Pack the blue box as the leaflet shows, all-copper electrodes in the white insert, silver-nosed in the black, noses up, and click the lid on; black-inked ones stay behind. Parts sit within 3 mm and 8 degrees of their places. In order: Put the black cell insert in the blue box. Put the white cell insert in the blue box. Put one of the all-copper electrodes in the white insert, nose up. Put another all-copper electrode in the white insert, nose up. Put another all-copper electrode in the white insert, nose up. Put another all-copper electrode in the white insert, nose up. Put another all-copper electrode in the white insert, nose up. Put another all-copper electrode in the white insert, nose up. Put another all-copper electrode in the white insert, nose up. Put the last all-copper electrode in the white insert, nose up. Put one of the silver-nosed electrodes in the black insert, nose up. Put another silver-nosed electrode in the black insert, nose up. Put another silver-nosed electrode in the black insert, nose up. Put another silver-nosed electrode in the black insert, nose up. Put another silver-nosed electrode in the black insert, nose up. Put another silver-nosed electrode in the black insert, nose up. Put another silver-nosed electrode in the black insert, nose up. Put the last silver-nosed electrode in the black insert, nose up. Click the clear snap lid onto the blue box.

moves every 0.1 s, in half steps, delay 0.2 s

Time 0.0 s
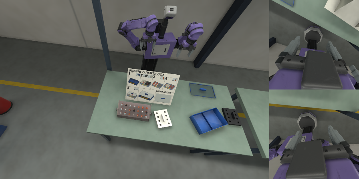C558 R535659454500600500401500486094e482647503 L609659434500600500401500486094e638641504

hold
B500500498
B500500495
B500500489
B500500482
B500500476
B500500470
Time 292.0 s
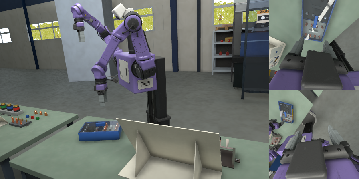C516 R402511646500600500464500593094e438499709 L443605556500600500506500600070e498488540

hold
hold
hold
hold
hold
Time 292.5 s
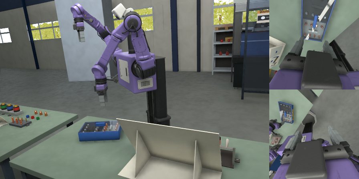C516 R402511646500600500464500593094e438499709 L444605556500600500506500600070e498488540

hold
hold
hold
hold
hold
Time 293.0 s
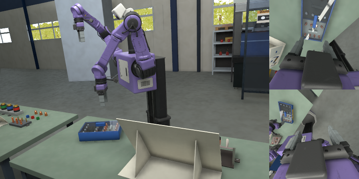C516 R402512646500600500464500593094e438499709 L443605556500600500506500600070e498488540

hold
hold
hold
hold
hold
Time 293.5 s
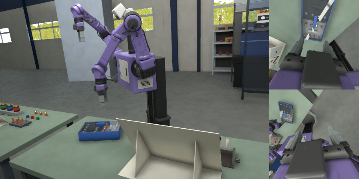C516 R402512646500600500464500593094e438499709 L443605556500600500506500600070e498488540

hold
hold
hold
hold
hold
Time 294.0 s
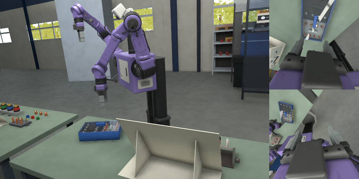C516 R402512646500600500464500593094e438499709 L443605556500600500506500600070e498488540

done
